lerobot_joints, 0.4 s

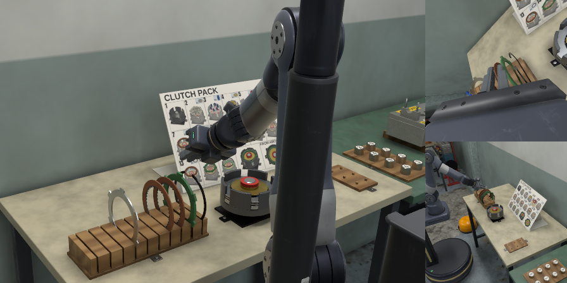R joints 20 18 109 80 25 -70, 548 -80 220, 78 15 -61, -13 -91 -39, 10. Torso joints 494. Base. Camera -461 567 749, 75 -54 -38, -56 -82 5
{"j1.pos": 20.1, "j2.pos": 18.2, "j3.pos": 109.1, "j4.pos": 79.8, "j5.pos": 24.7, "j6.pos": -69.6, "grip.pos": 9, "t1.pos": 493.8, "forward.pos": 0.0, "left.pos": 0.0, "turn_left.pos": 0.0}

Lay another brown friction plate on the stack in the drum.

{"j1.pos": 7.3, "j2.pos": 19.4, "j3.pos": 104.1, "j4.pos": 37.3, "j5.pos": 18.0, "j6.pos": -34.5, "grip.pos": 9, "t1.pos": 493.8, "forward.pos": -0.1, "left.pos": 0.1, "turn_left.pos": 0.0}
